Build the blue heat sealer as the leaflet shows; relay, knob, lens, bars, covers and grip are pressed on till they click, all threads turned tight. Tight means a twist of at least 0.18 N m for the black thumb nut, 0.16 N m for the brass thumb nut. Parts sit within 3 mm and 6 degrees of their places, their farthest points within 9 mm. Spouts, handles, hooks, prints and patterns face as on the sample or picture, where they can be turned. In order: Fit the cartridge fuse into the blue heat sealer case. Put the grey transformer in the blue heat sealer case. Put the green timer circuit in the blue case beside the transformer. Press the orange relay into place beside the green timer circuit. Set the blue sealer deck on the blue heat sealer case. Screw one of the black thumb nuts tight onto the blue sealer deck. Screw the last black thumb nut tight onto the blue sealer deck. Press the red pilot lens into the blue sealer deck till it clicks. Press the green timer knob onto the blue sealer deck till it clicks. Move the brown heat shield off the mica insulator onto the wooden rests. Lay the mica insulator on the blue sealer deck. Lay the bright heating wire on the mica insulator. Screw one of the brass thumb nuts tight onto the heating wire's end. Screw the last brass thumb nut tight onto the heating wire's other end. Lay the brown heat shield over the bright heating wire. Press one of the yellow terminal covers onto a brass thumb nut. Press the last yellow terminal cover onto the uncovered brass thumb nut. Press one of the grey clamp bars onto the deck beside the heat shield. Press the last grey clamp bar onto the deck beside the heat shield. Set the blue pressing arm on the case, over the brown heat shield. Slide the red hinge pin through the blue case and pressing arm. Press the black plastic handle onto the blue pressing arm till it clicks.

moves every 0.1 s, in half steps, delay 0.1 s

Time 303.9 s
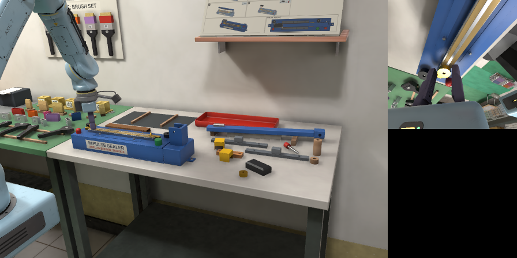C521 R411595519501600502554501416031e404481468

R500500506500466500500
hold
hold
R498500500500508502486
R496500500500518502500
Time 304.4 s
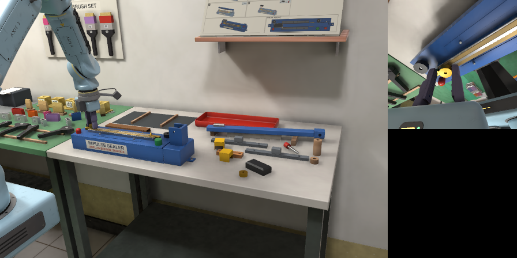C521 R411595520501600502566501424031e406481468

R496500500500536500500
R494500498498556500500
R492500498498580500500
R490500498500602500500
R490500500500610498492e444498512
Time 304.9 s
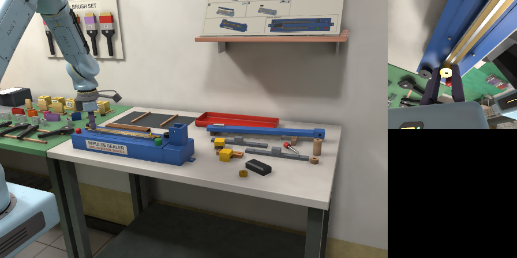C521 R409595519501600501518501402022e399481470

R490500502500610498500e442502514
R490500504500612500500e448504512
R490500506500610500500e450506514
R492500508500610500500e452510514
R494502508500612500500e450512514
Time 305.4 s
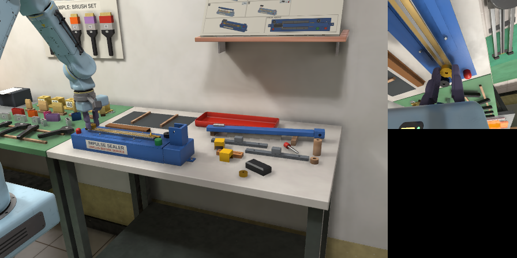C521 R407595520501600500416500445022e385482474

R496502510500610500500
R498502510500612500500
R500502510498612500500
R502502510498610500500
R504502510500612500500
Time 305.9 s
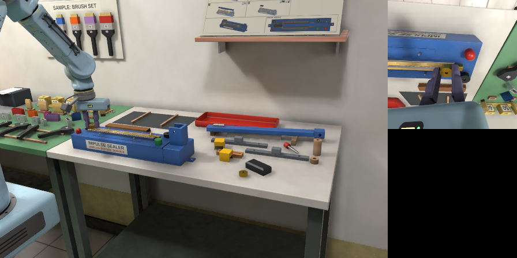C521 R406595523500600499407500537022e372486478

R506502508500610498500e452530518
R508502508498612500500e450534518
R510502506500610500500
R510502504500612500500
R510502502500610500500
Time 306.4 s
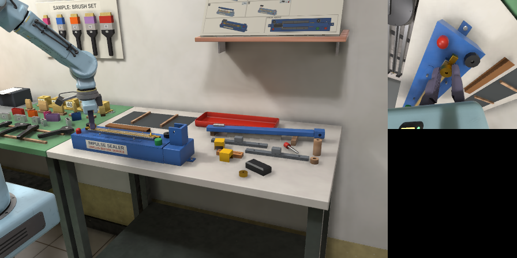C521 R409595524499600500498500600022e361495482

R510502498500610500500
R510502496500610500500e458542516
R508502496500596500500
R506502496500576500500
R506502494500556500490
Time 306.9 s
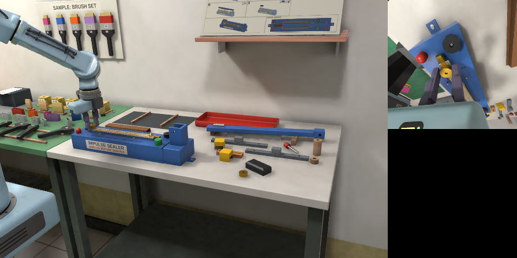C521 R411595524499600501576500564023e351504486

R502502494498542500490
R500502496500522500490
R500502498500508500500
hold
hold
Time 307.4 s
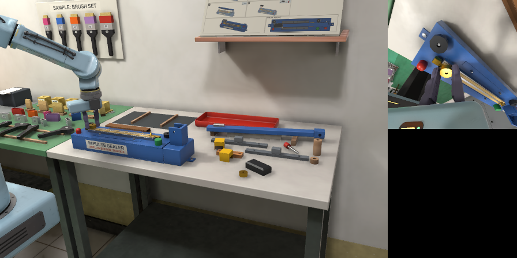C521 R411595523499600501588500548022e350506486

hold
hold
R502502496500526500500
R504502494500554500500
R502502494500562500500e478532508
R500502496500552500500
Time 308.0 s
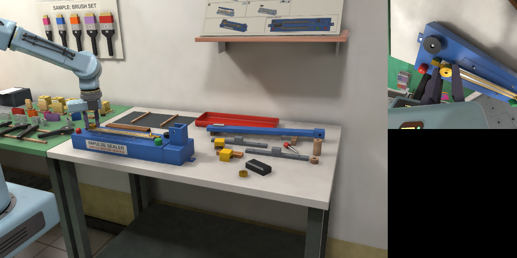C521 R412595522500600501598500520022e347510487

R500502498500534500500
hold
hold
R500502500500502500510
R500502500500502500506
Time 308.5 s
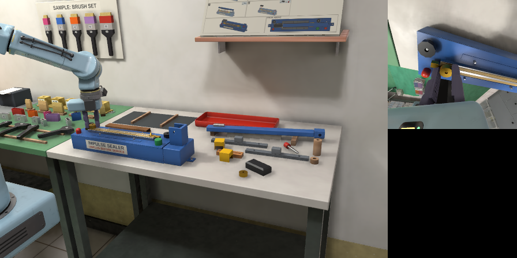C521 R412596522500600502600500506023e345511487

hold
hold
hold
hold
R500498500500500500506
R502494500
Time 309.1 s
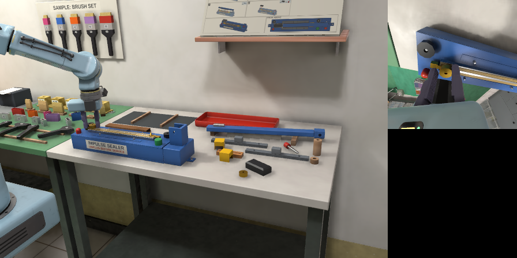C521 R412596522500600501600500505029e345512487

R502484500
R506474498
R512468494500494500500
R524464486500486500500
R550458470500470500500
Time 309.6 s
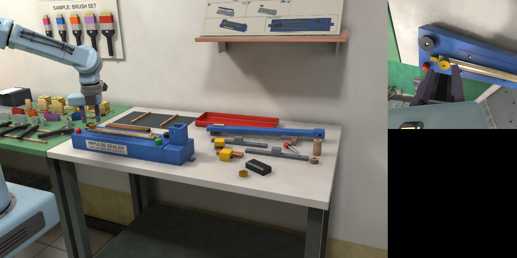C521 R415589520500600502599500511034e348506485

R572456458498454500500
R586460449498442500500
R590466445500432500500
R590478445500422500500e592448477
R586490447500414498500
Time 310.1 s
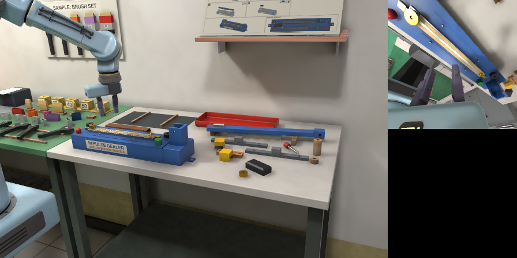C521 R437579507499600501578500563034e370489480

R584498449500410498500
R580498449500410498500
R582498449498408498500
R580500451498410500500
R578500453500412500500
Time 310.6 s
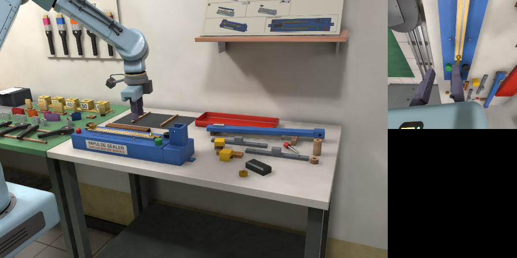C521 R459579493500600500502500600034e397481471

R578498453500414498500e578490463
R578498451500412498500e576496463
R582500451500410500500
R586500447500408500500
R586500447500408498500
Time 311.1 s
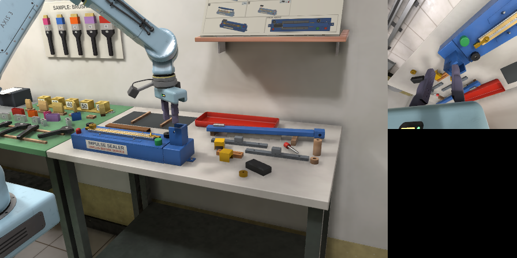C521 R481579479500600500427500568034e419479459

R584500447500408498500
R586500447500408500500
R584504447500410500500
R582514449500416498500
R578538451500428500500e570540466
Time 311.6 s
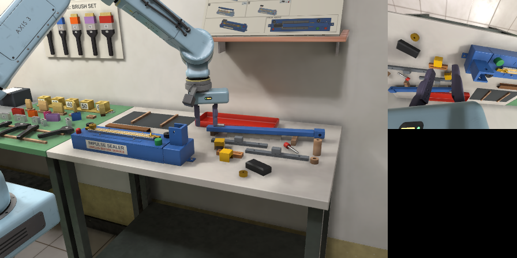C521 R504580465501600500401501489034e440483444

R576560455500440500500
R570576460500450500500
R564578462500458498500
R548564472502470498500
R530542482500480500500
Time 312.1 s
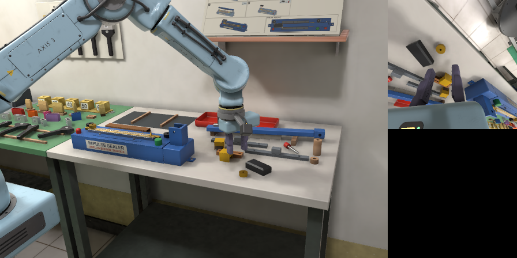C521 R523599454501600500416501446034e458499437

R514518490
hold
hold
hold
hold
R500516502502508500500
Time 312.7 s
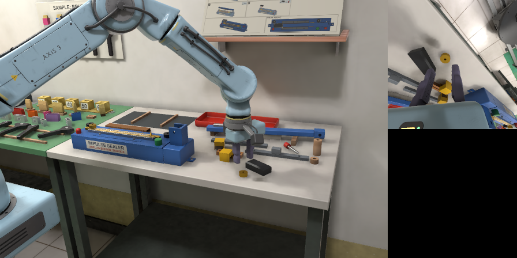C521 R524600453501600500417500444034e460501436

R500534504502514500500
R502546504500512500500
R502544504500508500500
R502534502
R504520502
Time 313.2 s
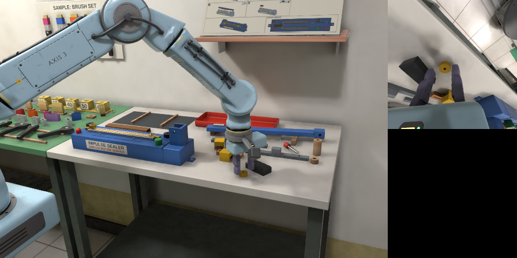C521 R524610454500600501412501452034e463508438

R502508502
hold
R500500500
hold
R500500500500500500480
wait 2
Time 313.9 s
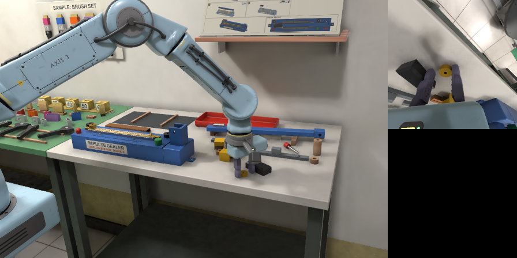C521 R524611454501600501412501452032e463509438

hold
hold
hold
hold
hold
R500492500
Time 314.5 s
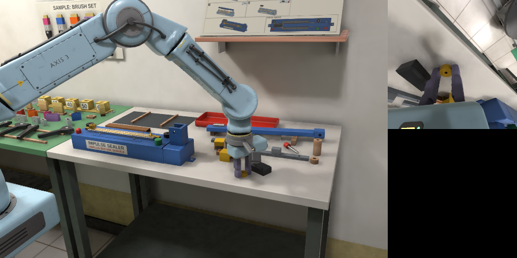C521 R524611454501600501412501452023e463509438

R500480500
R494458502
R488440506500498500500
R476420516500492500500
R464406524498488500500e448432508
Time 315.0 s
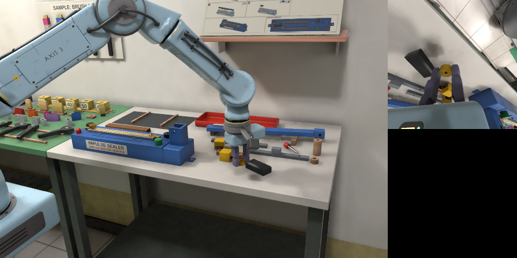C521 R521596456501600501414501448023e458500437

R452402530498486500500e440428510
R442410534500482500500e440432504
R430436542500472502500
R416464553500464502500
R408486561500458500500
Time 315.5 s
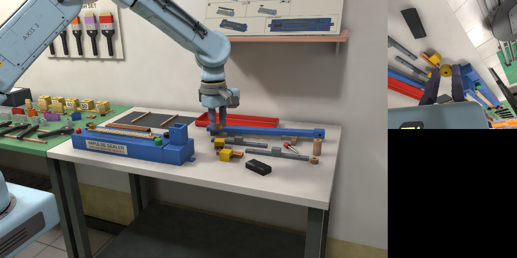C521 R504579467501600500427501431023e442483439

R404494561500456500500
R402500561500454500500
R398502563500452502500
R402506563500456502500
R404516561500458500500
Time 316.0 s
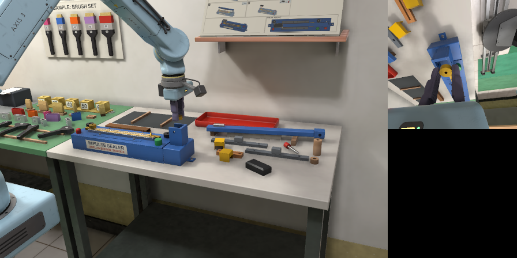C521 R477579484500600501463501407023e430476443

R412536555500466500500
R426552546500476500500e482514542
R450550532500484502500e492518538
R472536518
R490520506502498500500
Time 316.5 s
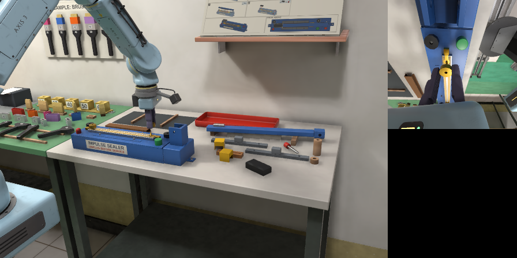C521 R461590495500600500484500401023e426479453

hold
R500500498500500500500
hold
hold
R500504500
R500510502
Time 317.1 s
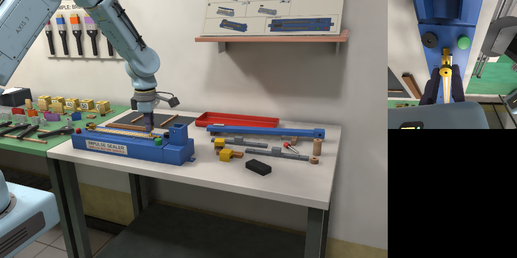C521 R460591495500600501484501401023e427479453

R500512502
R500512500
R500510498
R500510500
R500512500
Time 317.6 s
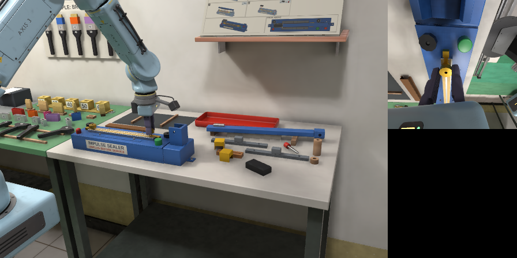C521 R460594495500600501484501401023e428481454

R500510500
R500500500
hold
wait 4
R498500500500518500500
R496502500500540500500
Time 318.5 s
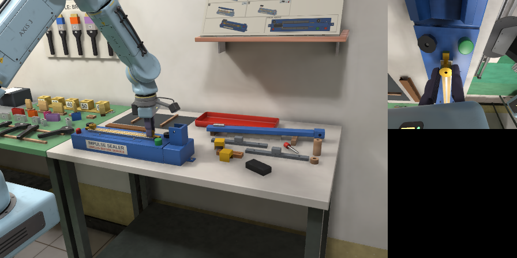C521 R460595495500600501479501402023e428481455

R494502502500572500500
R490502504500598500500
R492502506500608500500
R492502508498612500500
R494502508498614500500e454512542
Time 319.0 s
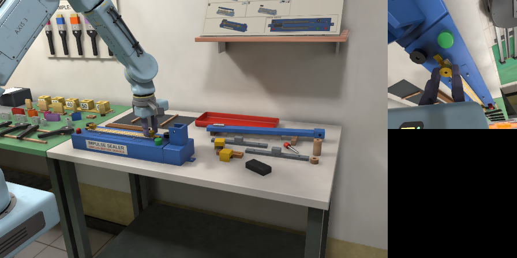C521 R459595496501600501417501445023e419481462

R496502510498612500500e454514542
R498502510498612500500e456518540
R500502510500612500500e460520538
R502502510500612500500e462524538
R504502508500610500500e462526538
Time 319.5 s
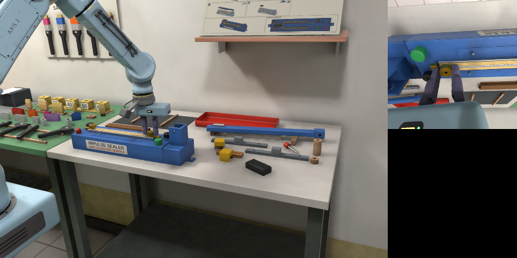C521 R459595499501600500417501555023e408486472

R506502506500612500500e464530538
R508502506500610500500
R508502504500612500500
R508504502500612502500
R510504500500612502500e470544538
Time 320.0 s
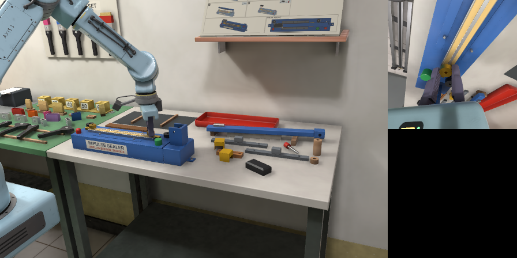C521 R461595500501600500496500600023e399494482

R508504498500612500500
R508504496500614500500
R508504494500612500500
R506504492500612500500
R504504492500612500500e476550528
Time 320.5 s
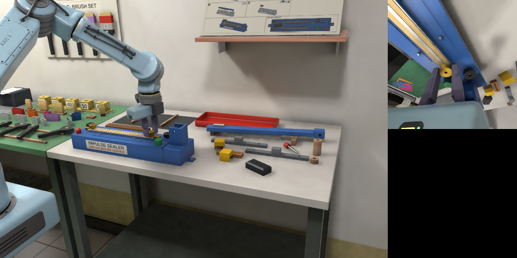C521 R463595499500600500585500552023e392506490

R502504490500612500500e476552528
R500504490500610500500e476554526
R498504490500612500500
R496504490500612500500
R494504492500614500500
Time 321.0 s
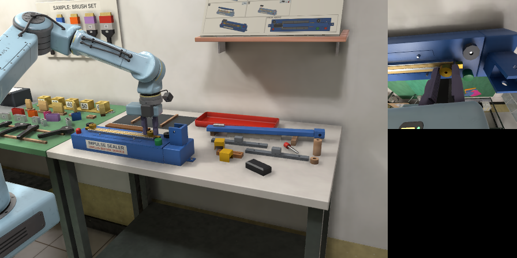C521 R464595496500600500587500451023e386519497

R492504494500614500500
R490504496500610500500e478558516
R490502496500612500500e476564516
R490502500500612500500
R490502500500610500500
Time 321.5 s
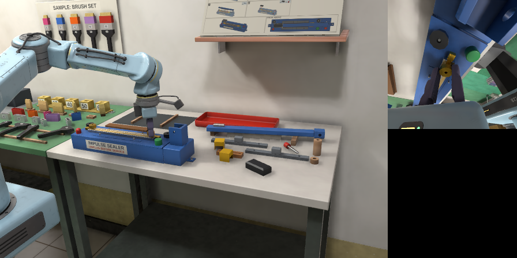C521 R461595494500600500500500400023e380534501

R492502502500588500500
R494502502500562500500e490550506
R496502502500532500500
hold
hold
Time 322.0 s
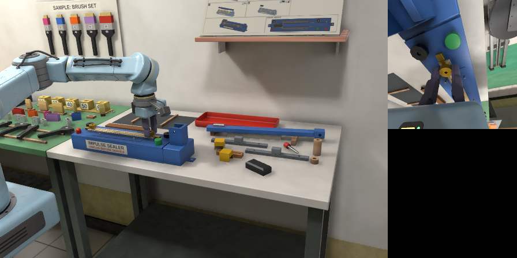C521 R460595495500600501443501418023e378544502

R498502496500496500510
R498500494500488500507
R502498494500470498500
R506498496500450500500
R510500496500422500500
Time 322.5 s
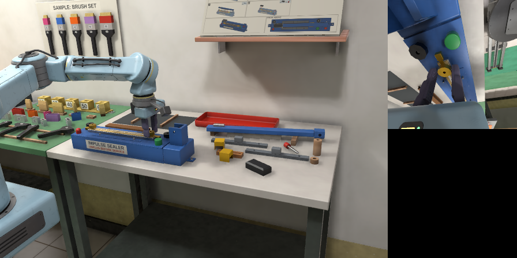C521 R460595494500600501457501410030e378540502

R514500496500400500500
R514500500500388500500e520446490
R514500504500384500500
R514500508500382500500
R512500510500382500500
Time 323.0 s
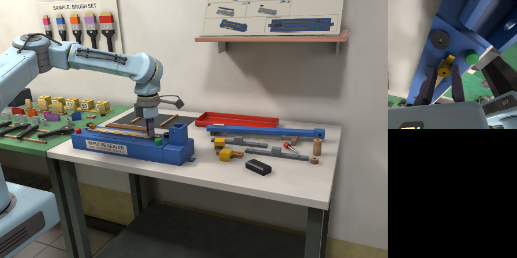C521 R463595494500600500560500420030e384525498

R508500514500382500500
R504498514500384500500e522454482
R502498514500382500500
R500500514500382500500
R496500516500382500500
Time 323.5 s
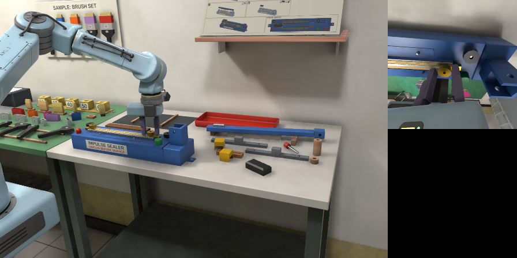C521 R465595498500600500598500520030e391510493

R494500514500386500500
R490500512500384500500e520456474
R488498508500382500500e520458472
R484500506500382500500e522458470
R484500502500382500500e526458468
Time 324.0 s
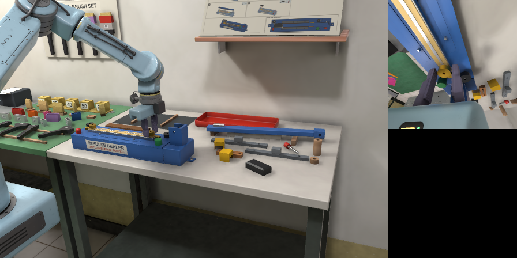C521 R462595501500600500526500597030e396498485

R486500498500384500500e528458466
R486500496500382500500e530460464
R486500492498384500500
R488498490500384500500
R492498488500386500500
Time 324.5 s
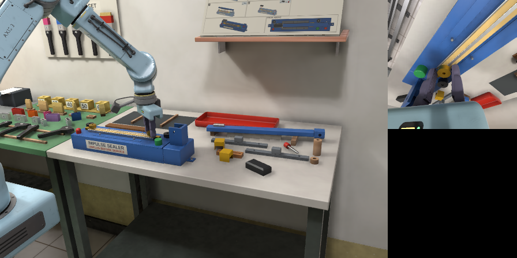C521 R458595500501600500432501574030e405488475

R494500486500384500500
R496500486500384500500
R500500484500384500500e538482464
R504500484500386500500e538486466
R506500488500382500500e544488462
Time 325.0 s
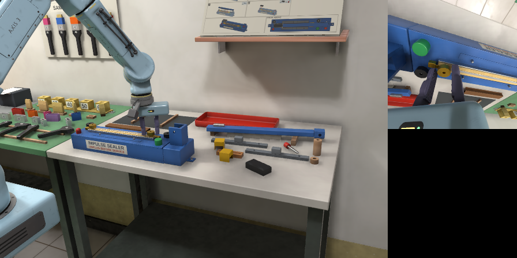C521 R457595496501600500408501461030e416482464

R510500488500384500500e544492462
R512500490500386500500e544496464
R512500496500408502500e536500474
R510500500502434502500
R504500502500466500500
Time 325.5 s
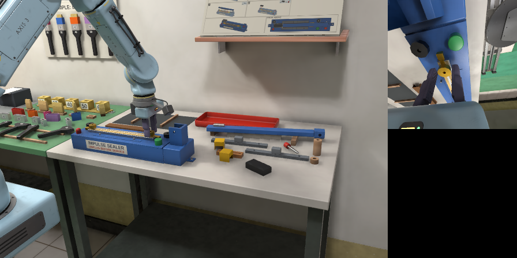C521 R460595494500600501470501404030e426481456

R502500502500488500500
hold
hold
R498500500500508500487
R498500502500520500500
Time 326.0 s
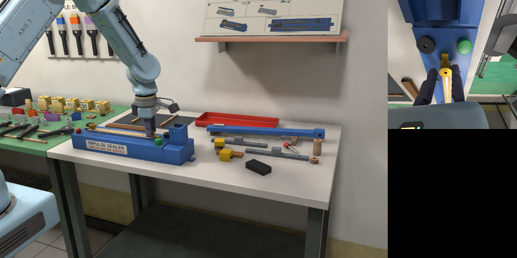C521 R460595495500600501479501402028e427481456

R496500502500538500500
R494500500500558500500
R492500502500586500492
R492500504500606500500
R492500506500616500500e452506538
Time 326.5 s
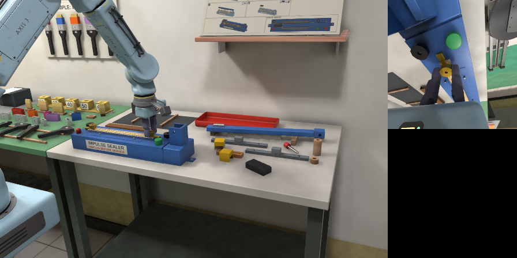C521 R459595496500600501432501427022e421481461

R494500508498618500500
R496500510498618500500
R498500510498616500500
R500500510500616500500
R502500508500616500500
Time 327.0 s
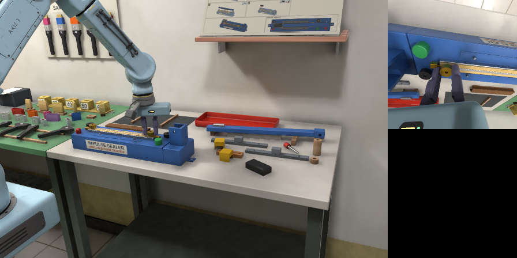C521 R458595498501600501404501529021e409485471

R504500508500618500500e456530542
R506500508500616502500e456536544
R508500506500616502500
R508500504500616500500
R508500502500616500500
